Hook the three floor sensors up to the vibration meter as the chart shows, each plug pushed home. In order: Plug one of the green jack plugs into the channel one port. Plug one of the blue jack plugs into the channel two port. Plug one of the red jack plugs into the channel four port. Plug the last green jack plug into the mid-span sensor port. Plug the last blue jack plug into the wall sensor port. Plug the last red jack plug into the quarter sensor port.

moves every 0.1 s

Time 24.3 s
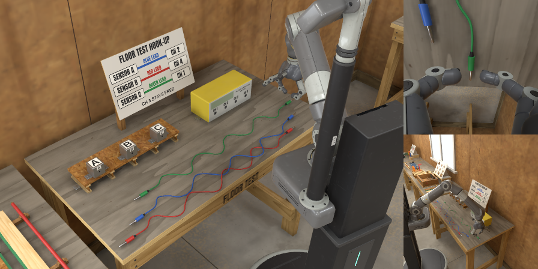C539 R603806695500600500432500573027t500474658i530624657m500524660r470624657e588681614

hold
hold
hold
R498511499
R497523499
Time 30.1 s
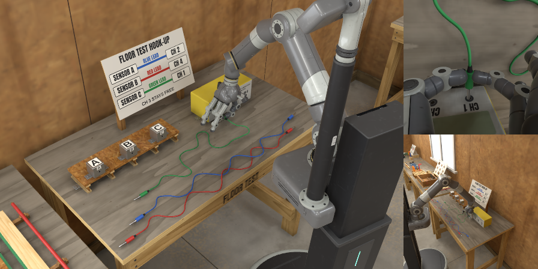C539 R527811656487598488427483434005t500483657i530594676m500512659r470594676e575675603

R493500507
R493499508
R494499508
R493499509
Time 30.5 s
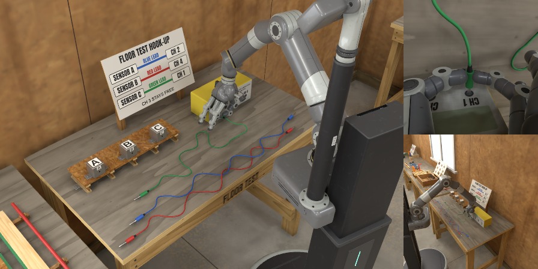C539 R525811658487598488427482434005t500483657i530594676m500512659r470594676e574677605

R491499510
R491499511
R492499511t500516490m500475483
R491499512
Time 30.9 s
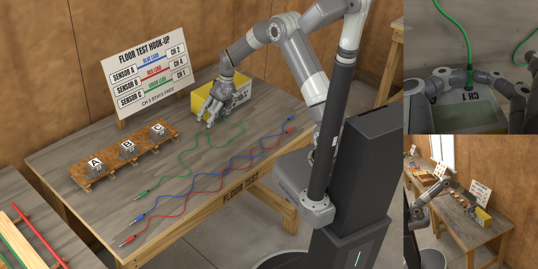C539 R522811661487598489427483434005t500483657i530594676m500511660r470596676e573679606

R492499511
R498500505
R502500500
hold
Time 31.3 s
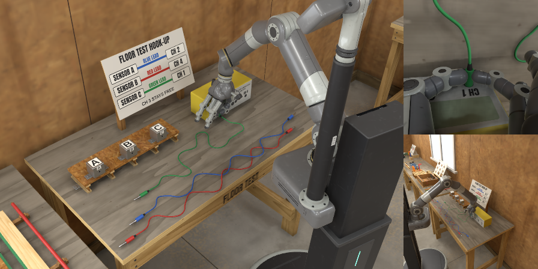C539 R521811662487599489427483434005t500483657i530594676m500511660r470596676e573679606

R502500500
hold
R502500500
Rt500512493m500480487r500499501
Rt500504498m500493496r500499500
Rt500499500m500501500r500499500
Rt500498500m500502500r500499500
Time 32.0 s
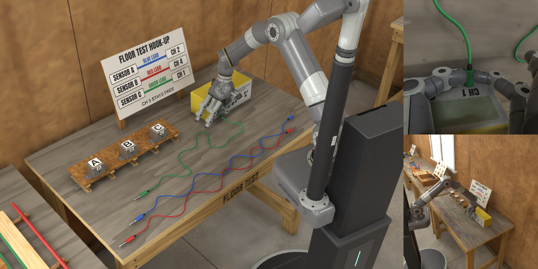C539 R521810662487599489427483434006t500483658i530594676m500512660r470596675e572679606

Rt500496500m500503500
Rt500495500m500504500
Rt500494500i500514492m500508500r500513494
Rt500497500i500520489m500506500r500517491
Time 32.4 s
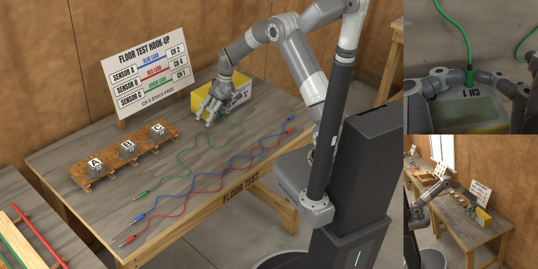C539 R522811661487599489427483434015t500478657i530596675m500516660r470599674e572679606

Rt500499500i500520488r500525484
Ri500514491r500516489
R501498499t500498501i500512491m500503500r500515487
R505486499t500497501i500509493m500504500r500509492
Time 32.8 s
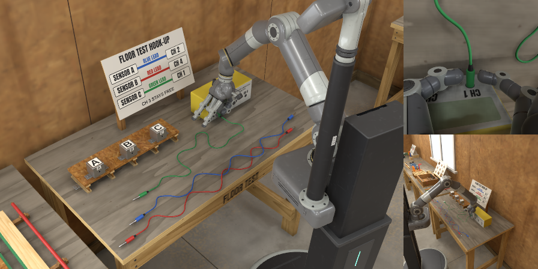C539 R522810661487598488427483434021t500477657i530618662m500521660r470623659e573679606

R511473498500502500500i500506495r500503497
R522471496501508499500t500498500r500501499
R533476494501514498500r500501499
R545481493501521498500i500501499
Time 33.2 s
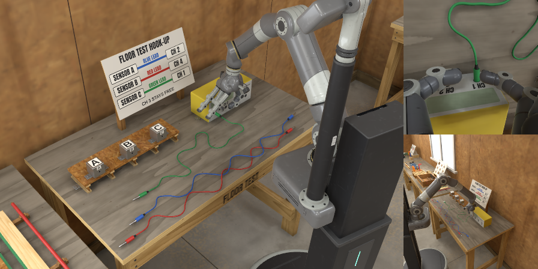C539 R531799660487599491419485443027t500474658i530624658m500524660r470623658e579669599

R555484492501527498500e518473474
R560488493500530497500r500502498
R558491495500531496500
R556495499500531496500
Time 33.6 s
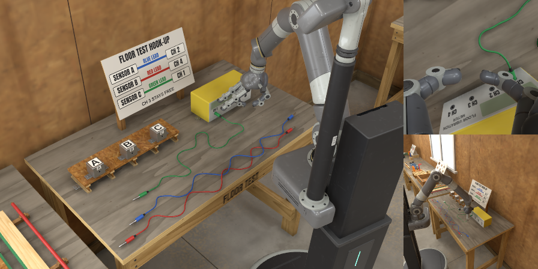C539 R557794657488599499402488484027t500474658i530624657m500524660r470623658e587659589

R554498501500531496500
R552501503499531495500
R550504505498531495500
R547507509498531496500
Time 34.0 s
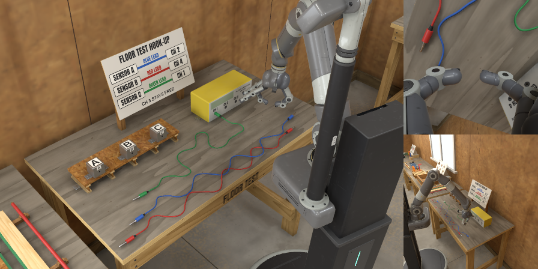C539 R580794659494600502406494532027t500474658i530625657m500524660r470623659e590657587

R544510511499530496500
R538513512499527496500e494512516
R531515512498523497500e493514519
R520521508499515498500e495515520
